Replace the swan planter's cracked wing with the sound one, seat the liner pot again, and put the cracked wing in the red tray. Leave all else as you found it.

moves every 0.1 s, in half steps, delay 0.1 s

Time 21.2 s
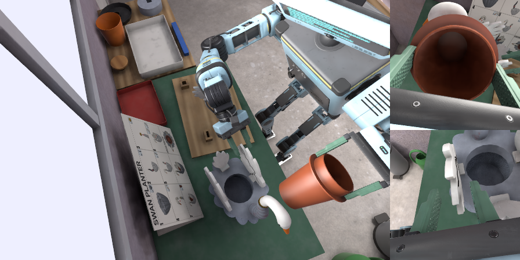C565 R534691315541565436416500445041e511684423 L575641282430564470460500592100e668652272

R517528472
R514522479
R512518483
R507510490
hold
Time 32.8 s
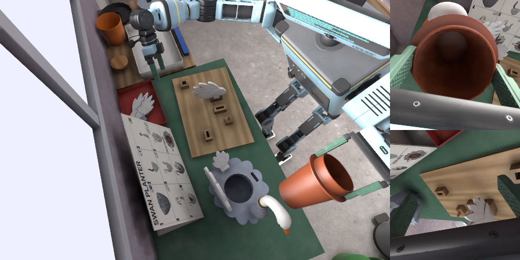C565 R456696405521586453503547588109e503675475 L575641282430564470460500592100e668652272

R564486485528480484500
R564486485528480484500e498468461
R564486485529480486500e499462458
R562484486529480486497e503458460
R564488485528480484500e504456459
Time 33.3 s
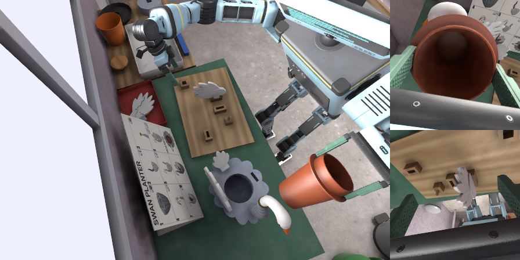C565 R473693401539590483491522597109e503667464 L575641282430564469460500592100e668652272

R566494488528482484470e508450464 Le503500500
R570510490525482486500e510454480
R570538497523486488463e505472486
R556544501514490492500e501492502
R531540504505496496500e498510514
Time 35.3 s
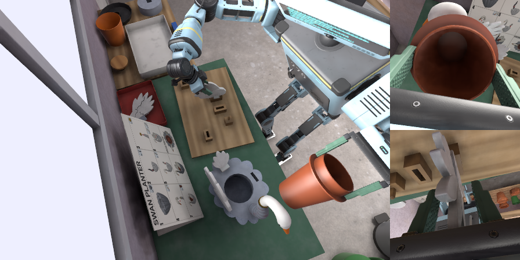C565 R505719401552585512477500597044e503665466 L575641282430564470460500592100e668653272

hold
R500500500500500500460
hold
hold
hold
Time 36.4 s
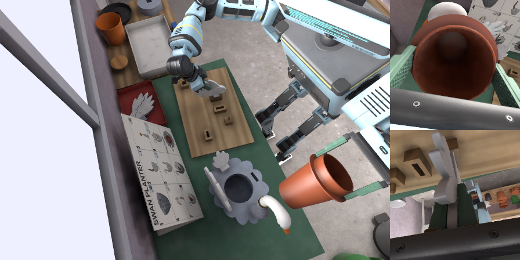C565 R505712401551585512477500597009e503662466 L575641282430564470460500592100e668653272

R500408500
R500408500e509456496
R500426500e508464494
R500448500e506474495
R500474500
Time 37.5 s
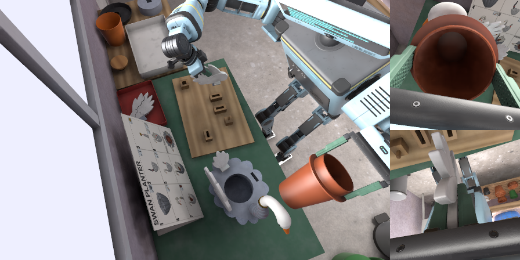C565 R506690399552585511479500598009e505652464 L575641282430564470460500592100e668653272

R528486437500526500500
R534484419501532502500
R538482411500536500500e506480455
R539480408500538500500e509478456
R538482411500538500500e509482456
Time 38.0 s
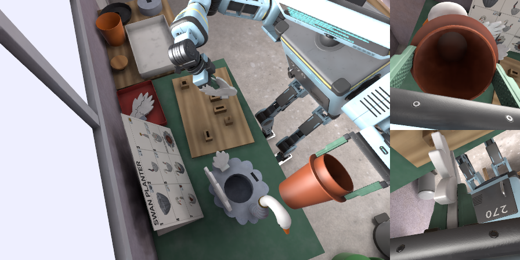C565 R515686378553585496509500600009e507648454 L575641282430565470460500592100e668653271

R537482412499536498500e510484457
R536482411499536498500e514480459
R536482411500538500500
R537480410500538500500
R536480411500538500500e516494451
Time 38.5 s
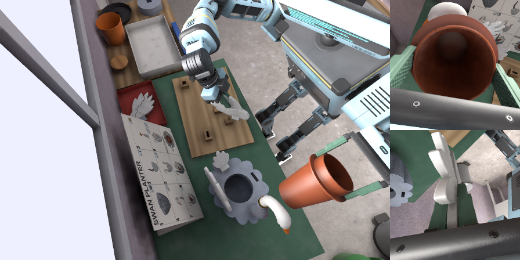C565 R524682356549585480539499592009e509644444 L575641282430564469460500592100e668653272

R536482411498538501500
R534484412498536501500
R534480412500536500500
R533482410500538500500
R533488410498536501500e543476440
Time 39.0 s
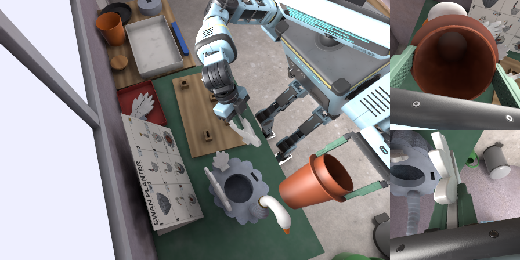C565 R533677332540585464568499573009e516640429 L575641282430564469460500592100e668653272

R532498409498534501500e548482437
R524514415498526501500e542502436
R515532426500518500500e534520439
R508538444e525528454
R502534463e516524468
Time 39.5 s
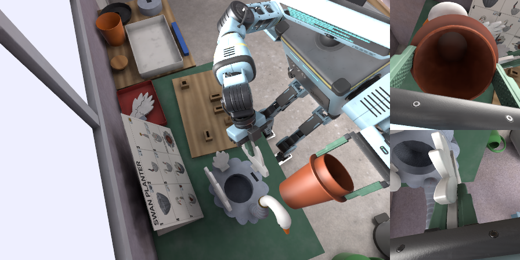C565 R540681310530585456583499555009e527639412 L575641282430564469460500592100e668653272

R500520483498502501500
hold
hold
hold
R500510500497498500500
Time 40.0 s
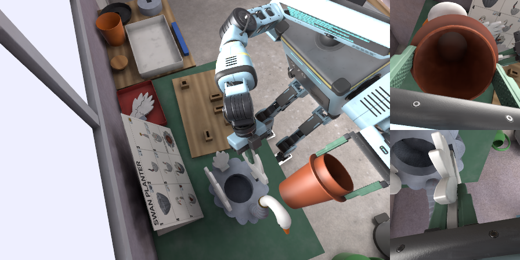C565 R540685306529585455584500554009e529642407 L575641282430564470460500592100e668653272

R500520500
R500524500
R500522500498500501500
R500526500
R501528502
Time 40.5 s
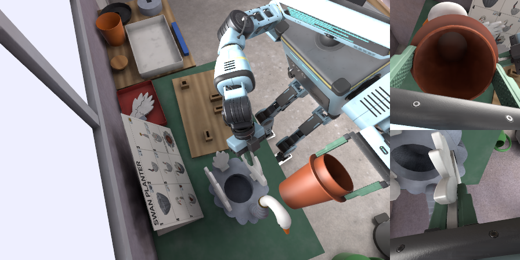C565 R540690306529584454584501555009e527644408 L575641282430564470460500592100e668653272

R500528500
R498526501
R500514500
R500504500
hold
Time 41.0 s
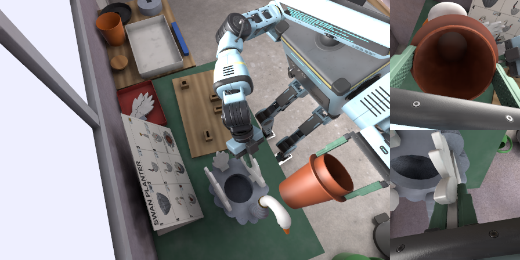C565 R540696306529584454584501555009e526647408 L575641282430564470460500592100e668653272

hold
R500506500500500500531
hold
R500504500
hold
hold
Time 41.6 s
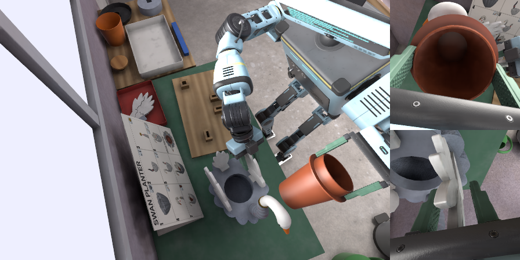C565 R540696306529584454584501555040e526648408 L575641282430564470460500592100e668653272

hold
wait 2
R494482509 L484504515501496494500
R489462518501500502500 L464510529504492489500
R482444529e498462524 L440514540508488481500
R479436538 L426520541512486476500
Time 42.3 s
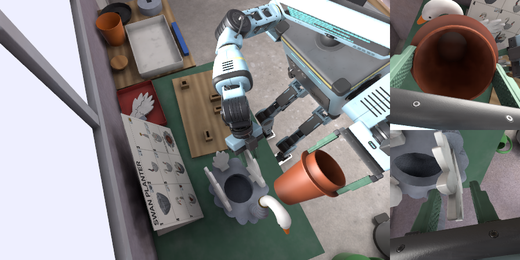C565 R539691309528584454584501555040e525645410 L570643286435569468457500590099e663649272

R474430555498502497500 L415524536512488476500
R472432569491502492500 L412526529512490476500e394456522
R473442580483500488500 L409526518513490478500e394468525
R474456589479498486500 L408530511513492478500e398480527
R477462592476498485500 L416538501513494478500
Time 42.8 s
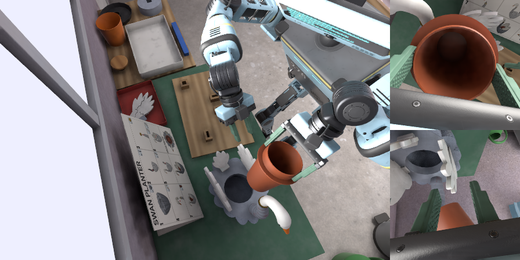C565 R531673329534576445584501554040e515637436 L544651294459587473447501585100e630634278

R479466588478500484500 L424552492515496476500
R484474569483500488500e476520588 L440564483516498475500
R489482546488498491500e487516560 L455572476516500475500
R494490522e494508529 L469562476513500480500
L481542482509500488500
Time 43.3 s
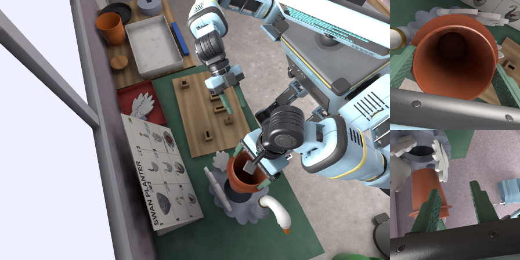C565 R527667345541564435584501554040e509642456 L529667291479597485446501584100e613637283

R501500502500500500500 L491518492504500495500
L499504498
R500500500
L500500500500500500500
hold
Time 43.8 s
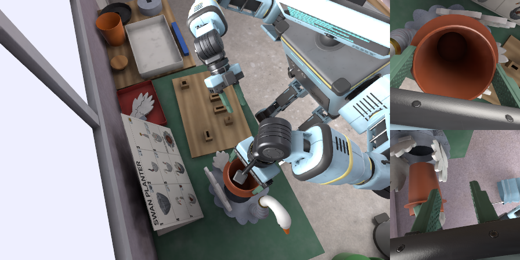C565 R527666345541564435584501554040e509642457 L527670289483598488446501584100e609639284

L500500500
L501510502
L501534502e502520489
L500556497502500499500e502532483
L502568496
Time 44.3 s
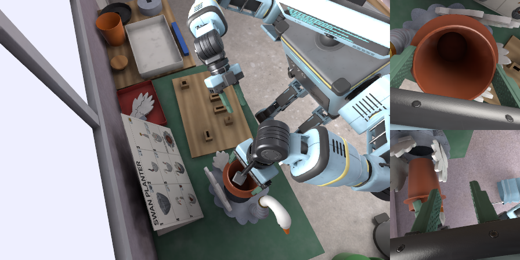C565 R527667345541564435584501554040e509642457 L528675290483598488446501584100e610641283

L502570496
L502570499
L502566499e506532485
L502560499
L503558498
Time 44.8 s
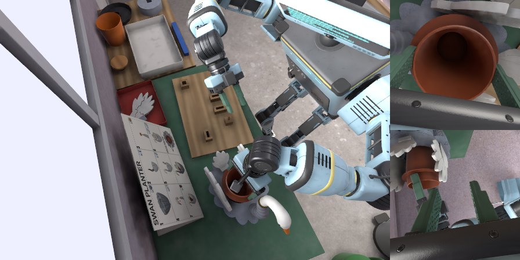C565 R527667345541564435584501554040e509642457 L528696289484598488446501584100e611650278

L502556499
L502550499
L502540499e498522494
L500530497
L502528499
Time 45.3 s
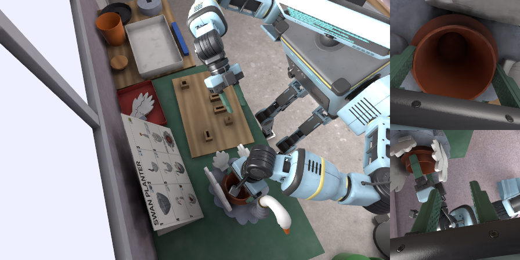C565 R527666345541564435584501554040e509642457 L528707289484598488446501584100e612655276

L500520500
L500508500
hold
hold
L500506500500500497514
hold
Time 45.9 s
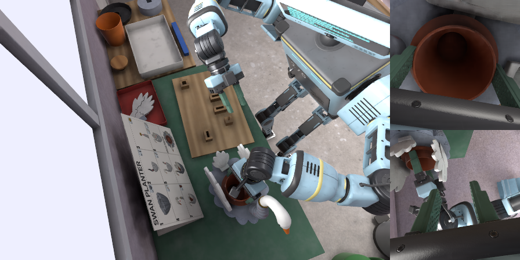C565 R527667345541564435584501554040e509642457 L529710288483598489446501584100e612656276

L500504500500500500500
hold
L500488500
L498470504
L496450508
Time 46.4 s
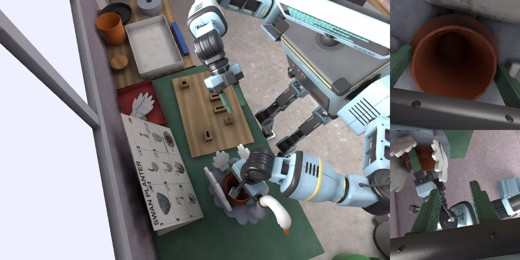C565 R527667345541564435584501554040e509642457 L529710288484598489446501584110e612656276

L494434509e493476510
L494418512498500501500e491468514
L492406519e488456521
L494398522496500505500e491454522
L501398522493500510500e505456516
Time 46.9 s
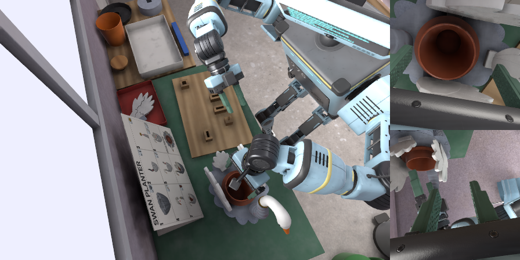C565 R527666345541564435584501554040e509642457 L527688292483598488446501584110e610645280

L513404520488500517500e522458509
L522414523485500524500e539464498
L531430522483500528500e551472492
L534442522480500530500e554480489
L536452521480500530500
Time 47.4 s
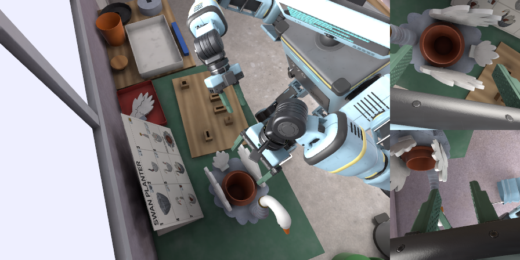C565 R527667345541564435584501554040e509642457 L532665298463590476446501584110e620637280

L534454519482500529500
L529462516485500524500
L521474512489500516500
L512486509494502509500
hold
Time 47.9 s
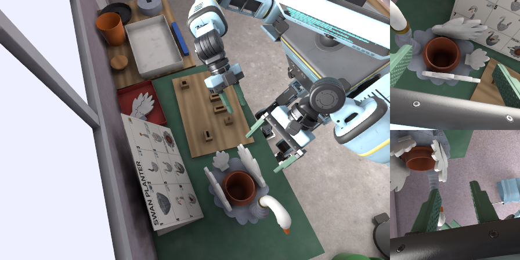C565 R527666345541564435584501554040e509642457 L539655302445575464446501584110e630634279

L500500500500500500500
hold
L500500500
hold
hold
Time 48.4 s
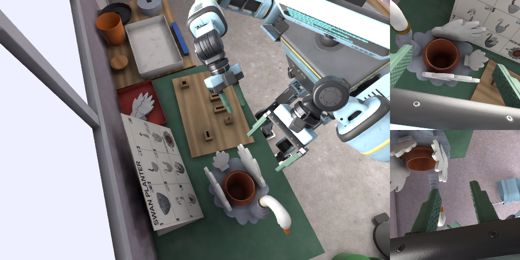C565 R527667345541564435584501554040e509642457 L540654302444575464446501584110e630634279

hold
hold
hold
hold
hold
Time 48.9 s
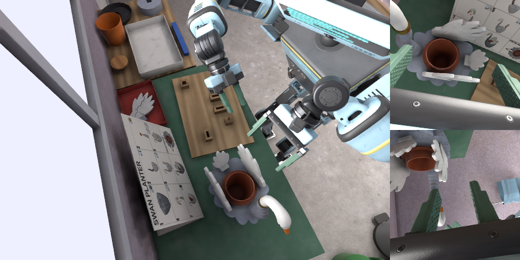C565 R527666345541564435584501554040e509642457 L540654302444575464446501584110e630634279

done
